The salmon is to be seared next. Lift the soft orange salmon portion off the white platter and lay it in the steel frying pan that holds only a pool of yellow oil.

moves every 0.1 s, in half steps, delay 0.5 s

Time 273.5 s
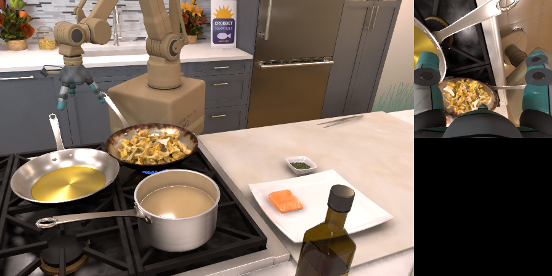C526 R389599534500600500541500591133t500420620i570540620m430540620e435486605

hold
R511500496499502498500t500504500i497498500m503498500
R513500495t500507500i494496500m506496500
Rt500510500i491495500m509495500
R503498501t500511499i491495499m509495499
Rt500511499i491495499m509495499
Rt500508500
Rt500507501i492495501m508495501
Rt500502500i499500500m501500500
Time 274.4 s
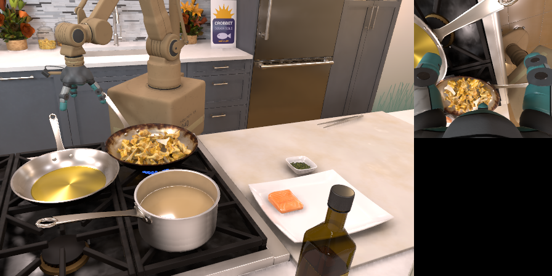C526 R391599533501600500542500591126t500426620i564537620m436537620e436486604

Rt500502500i498499500m502499500
R513500495500486500500t500507500i491495500m509495500
R532500488500468500500t500500499i501500500m499500500
R552500480501450502500t500499500i500500499m500500499
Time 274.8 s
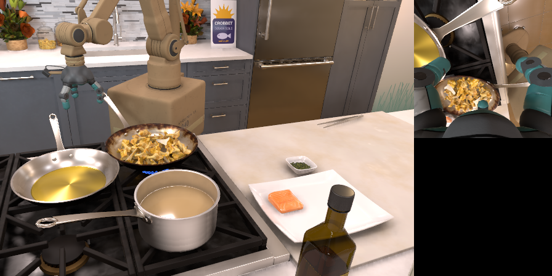C526 R391599533501600500542500591106t500437620i555532620m445532620e436485605

R566500472500440500500t500497500i503502500m497502500
R579500467500430500500t500499500
R589502465500422500500
R595502463499416498500
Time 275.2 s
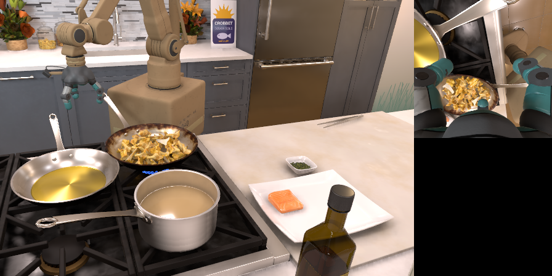C526 R393599532501600500536500593097t500441620i551529620m449529620e436485605

R595502463499416498500
R594502461499416498500
R596504460499416498500
R596506460499416498500
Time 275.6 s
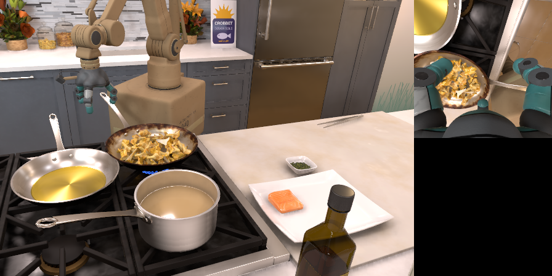C526 R410599525500600500482500598101t500439620i553531620m447531620e441485603

R597506462497416499500
R595506463497416497500
R595506463495416498500
R594508461493416498500
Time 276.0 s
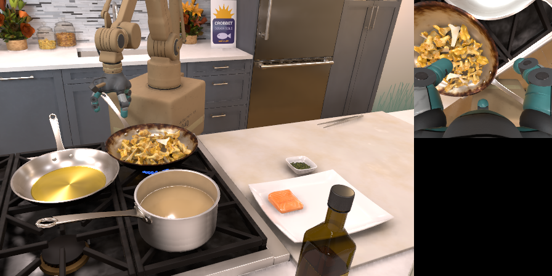C526 R430600517500600500428500569101t500439619i553531620m447531620e447486599

R596508460491416499500
R596508460491418499500
R595510463490418502500
R594512461488416503500
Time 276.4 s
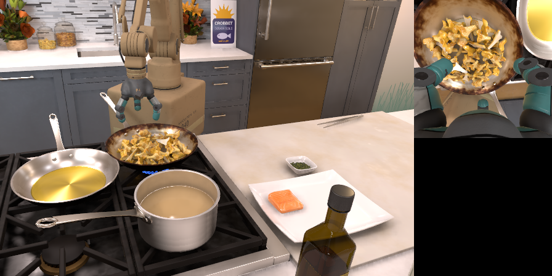C526 R450601509500600499401501514101t500439619i553531620m447531620e452488594

R594512461486416503500
R594512461484418504500
R593514463485418506500
R593516463484418508500
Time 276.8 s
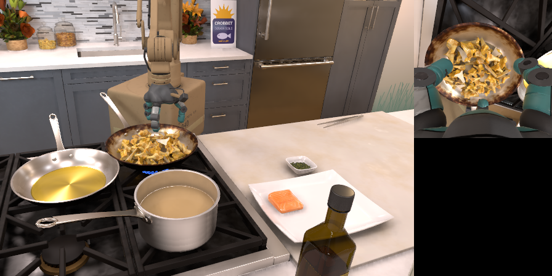C526 R471603501502600493411499455101t500439619i553531620m447531620e459491589

R595518463483418511500
R593518463483418511500
R593518463482418514500
R590520462482420515500
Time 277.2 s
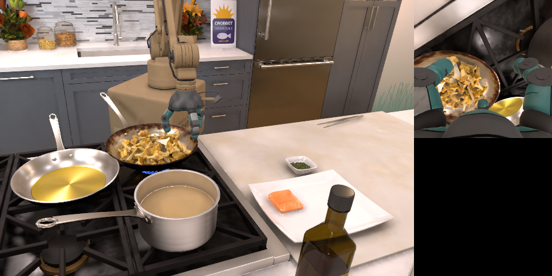C526 R491606493505599485454489412101t500439619i553531620m447531620e466495583

R592522462481420518500
R593524463481420518500
R591524464482422520500
R589526465484428519500
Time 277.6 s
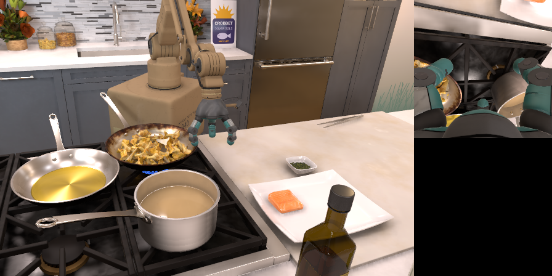C526 R508610486507597478506477403101t500439619i553531620m447531620e473499579

R591528464484436519500
R589530465485446517500
R584530467488456513500
R572528470491464510500
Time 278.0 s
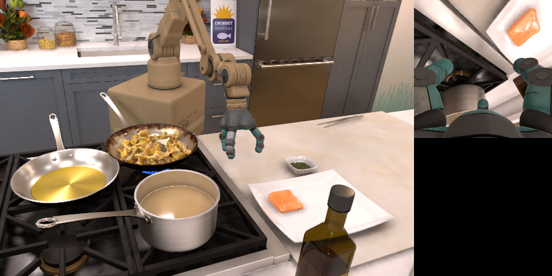C526 R528615477509595470562471427101t500439619i553531620m447531620e482507574

R561524474493472509500
R548520481496482506500
R538516487497490503500
R520510492
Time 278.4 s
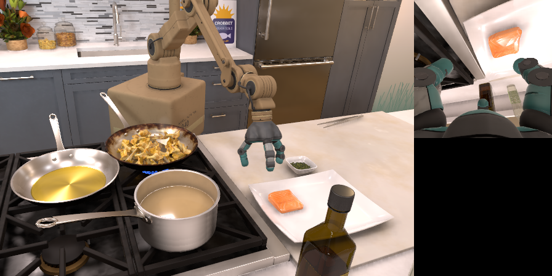C526 R549622469512593464592476468101t500439619i553531620m447531620e494522567

R507502495498498501500
R500498500
R498498501500500500500
R500500500
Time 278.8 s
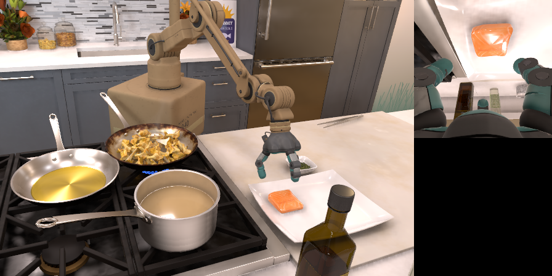C526 R560626465512592463596480483101t500439619i553531620m447531620e499530564

R503510497502500499500
R507522495
R510538492504500500500
R512548491505500502500
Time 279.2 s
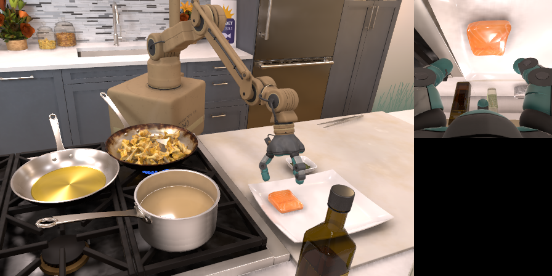C526 R562627464512592462597481484101t500439619i553531620m447531620e500533564

R510548492505500502500
R507542495
R502532499503500501500
R500522500504500500500
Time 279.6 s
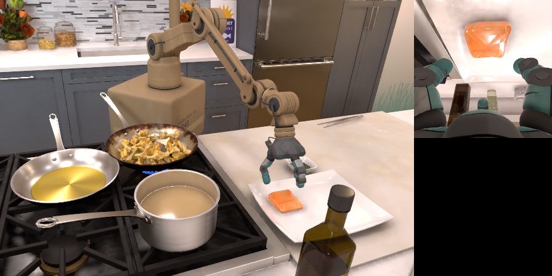C526 R563632463512593464597481484101t500439619i553531620m447531620e501538562

R500512500
hold
hold
hold
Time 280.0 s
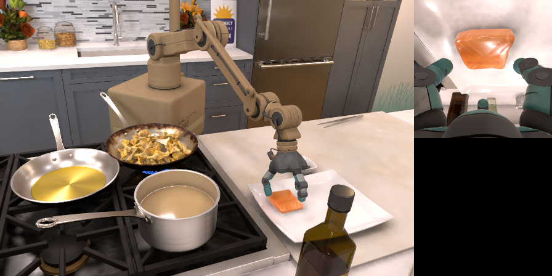C526 R564641462511594467597483483101t500439619i553531620m447531620e503547560

hold
R500500500
R501504502500496500500
R503508503500492500500
R503510501500492500500
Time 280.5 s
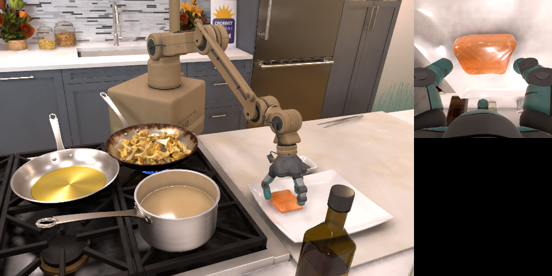C526 R565642462511594468597483483101t500439619i553531620m447531620e503549559

R502512499
R500510500
R503508503
R506506504
R506508504
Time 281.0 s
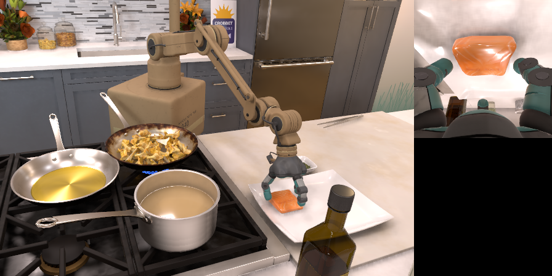C526 R565644462512594469598483487101t500439619i553531620m447531620e503550559

R505508502
R505508502
R503508501
R503510501
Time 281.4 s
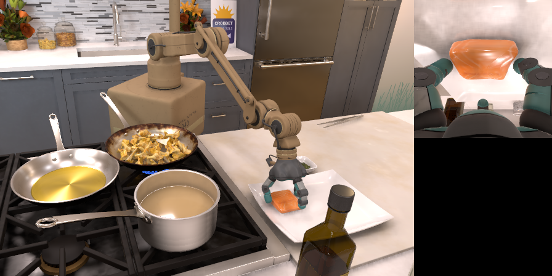C526 R566646462512594469598483488101t500439619i553531620m447531620e504552559

R500500500
hold
hold
Ri501500500
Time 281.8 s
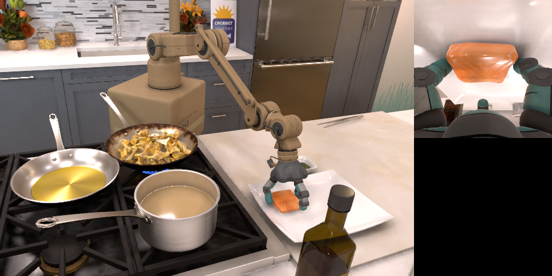C526 R567647462512594469598483488101t500439619i552530620m447531620e504553559

Rt500501501
hold
hold
R500502500t500504500i497498500m503499500
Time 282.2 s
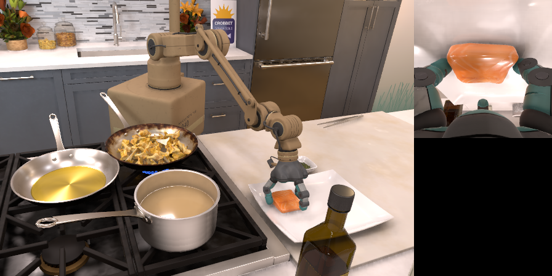C526 R567647463513594469598483488101t500439619i552530620m447531620e504553559

R502504499t500507500i494497500m506497500
Rt500511500i491495500m508495500
R500506500t500511500i490494500m510494500
Rt500511500i490494500m510494500
Rt500511500i490494500m510494500
R501506497t500499500i501500500m510494500
Rt500503499i496498499m503498499
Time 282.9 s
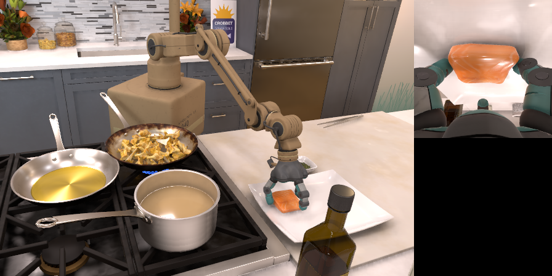C526 R567647463513594469598483488095t500442620i551529620m450529620e504553559

Rt500505499i494497499m502499499
hold
hold
hold
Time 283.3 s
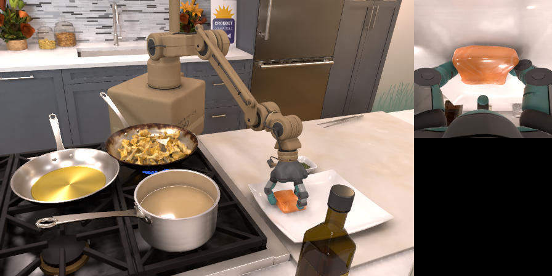C526 R567648463512594469598483488078t500451620i545526620m460523620e504553559

R500496500
R500486500
R500474500m501500500
R500462500
R498456501
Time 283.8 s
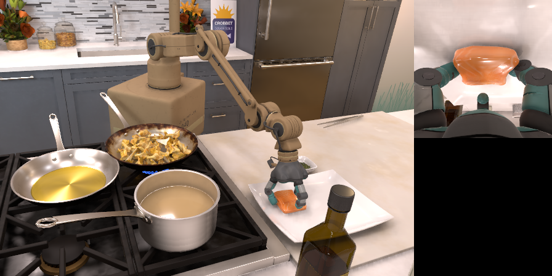C526 R567648463512594469598483488075t500451620i545526619m463521619e504553559

R497452499i495497500
R496452500t500504499
R494456502
R494464502
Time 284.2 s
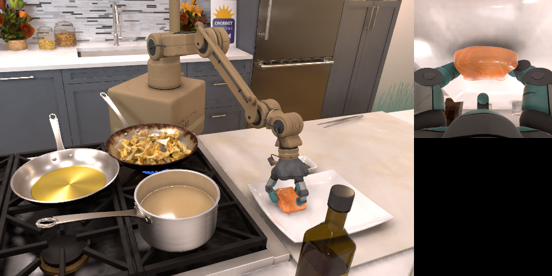C526 R567643463512594469598483488073t500452620i544526619m464521619e504550559

R496472500
R497484499i495497499
hold
hold
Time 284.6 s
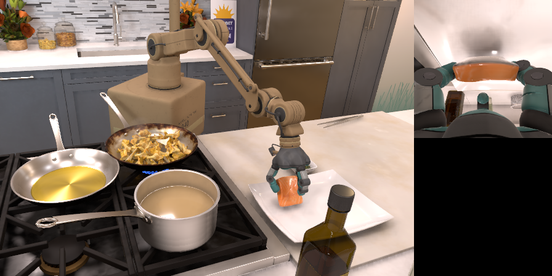C526 R566634463512594469598483488072t500453620i544525620m464521619e503543561

hold
hold
hold
hold
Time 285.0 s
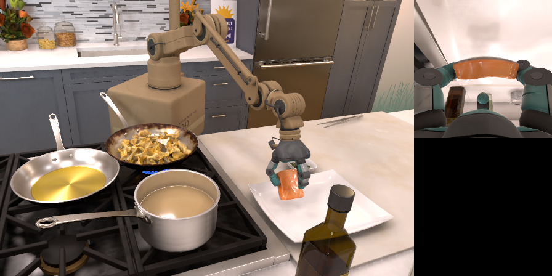C526 R566630462512594469598483488072t500453620i544525620m464521619e502540561

hold
hold
hold
hold
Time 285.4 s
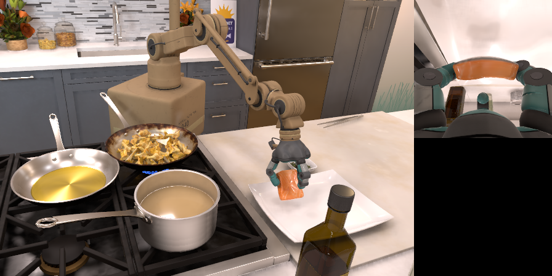C526 R566630462512594469598483488072t500453620i544525620m464521619e502540561

R490486502500502500500
R480472504500506500500
R468458506500508500500
R457452506500508500500
R445446507500510500500
R430444508500510500500
R415442508500510500500
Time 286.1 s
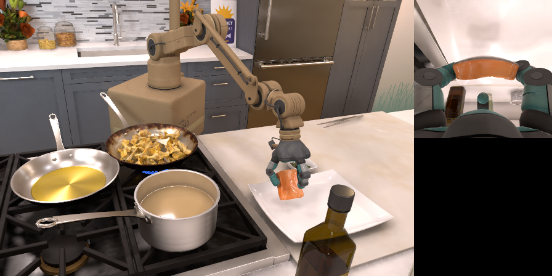C526 R564629463512594468598483487072t500453620i544525620m464521619e501537562

R403444506500512500500
R397448506500512500500
R394454505500512500500
R392460504501512502500
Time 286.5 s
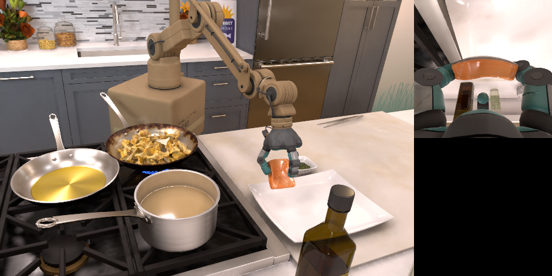C526 R555619464510594468596483480072t500453620i544525620m464521619e495525565

R390466505501512502500
R387472503500510500500
R387476503500510500500
R387478502501512502500
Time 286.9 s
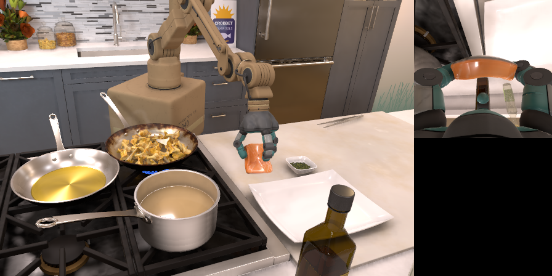C526 R537609465508594467595482473072t500453620i544525620m464521619e487514569

R387482502501512502500
R387486502500512500500
R385490502500512500500
R385494502501512502500
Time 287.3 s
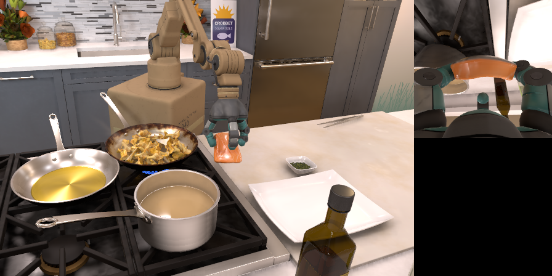C526 R511601466505594466592482465072t500453620i544525620m464521619e473503574

R386496500501512502500
R386500500501512502500
R386502500500512500500
R386506500498512501500
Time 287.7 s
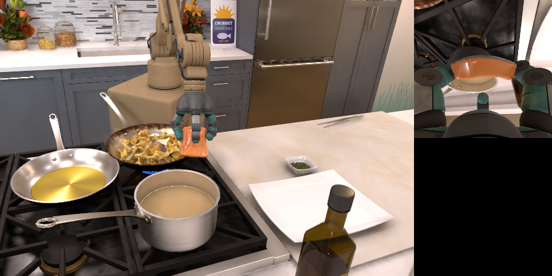C526 R487597466502594466589482457072t500453620i544525620m464521619e464499577

R385510498498512501500
R387514497501512502500
R387520497501512502500
R390524498501512502500
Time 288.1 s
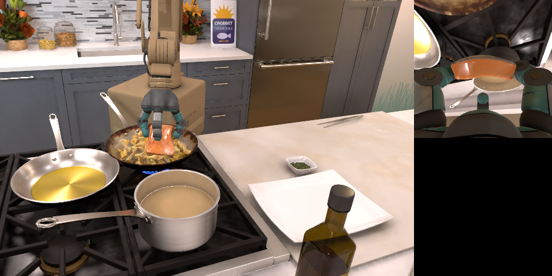C526 R462597466499594466585483450072t500453620i544525620m464521619e456497578

R392528498500512500500
R393536495500512500500
R398544493500512500500
R414546493501510502500
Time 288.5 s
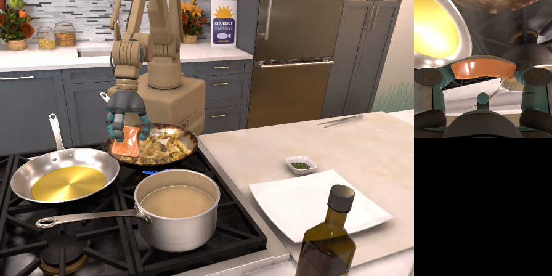C526 R438600465496594466580483443072t500453620i544525620m464521619e447499576

R429546496501510502500
R447544495501510502500
R459540495500508500500
R473532496500508500500
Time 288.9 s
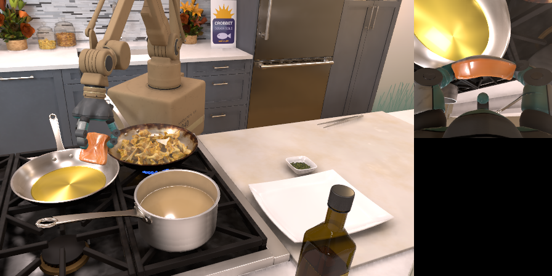C526 R418606465494594466576482437072t500453620i544525620m464521619e440503572

R484524498500506500500
R494512500500504500500
hold
hold
